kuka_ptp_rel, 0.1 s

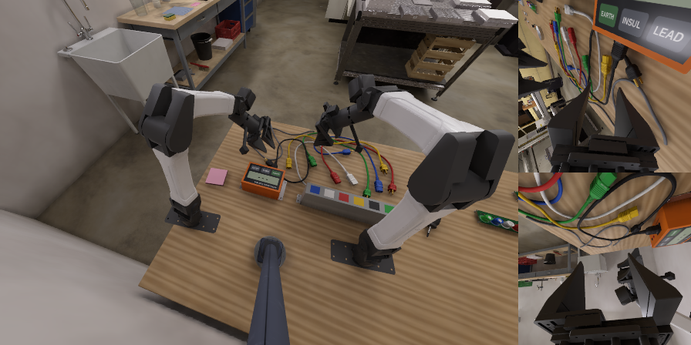R joints 18 10 93 49 55 -52, 426 -111 149, 19 67 -72, -97 22 -6, 75. L joints 16 14 106 37 46 23, 369 75 100, 7 -74 -67, 7 67 -74, 45. Camera -91 15 632, 54 12 -84, 21 -98 0

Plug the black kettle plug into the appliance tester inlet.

L: PTP_REL {A1 0.96, A2 -0.45, A3 -3.26, A4 2.86, A5 2.66, A6 -0.01}
